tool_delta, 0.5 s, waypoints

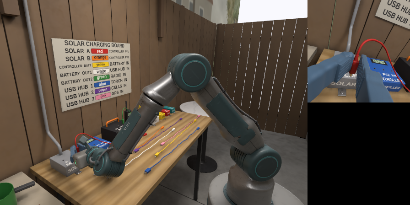R -313 381 658, -70 17 70, 70 -4 71, 11. Base. Camera 513, 0 27 96, 100 0 0

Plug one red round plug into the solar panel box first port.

R478465589500511503489 B500501500
